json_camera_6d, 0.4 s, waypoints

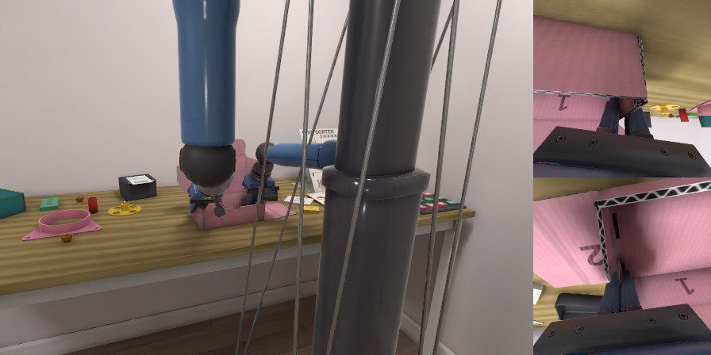R -56 92 1147, -26 76 59, -86 9 -50, 6. L -232 100 1023, -45 55 70, -85 -2 -53, 15. Base. Camera 1194, 3 -97 -25
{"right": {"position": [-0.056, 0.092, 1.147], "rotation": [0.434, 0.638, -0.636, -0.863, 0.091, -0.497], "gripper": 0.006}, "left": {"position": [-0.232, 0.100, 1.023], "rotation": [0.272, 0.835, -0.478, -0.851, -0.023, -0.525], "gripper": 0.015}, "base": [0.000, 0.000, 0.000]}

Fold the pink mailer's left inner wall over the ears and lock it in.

{"right": {"position": [-0.057, 0.095, 1.146], "rotation": [0.442, 0.633, -0.636, -0.859, 0.094, -0.503], "gripper": 0.000}, "left": {"position": [-0.233, 0.100, 1.026], "rotation": [0.276, 0.836, -0.474, -0.848, -0.020, -0.530], "gripper": 0.006}, "base": [0.000, 0.000, 0.000]}
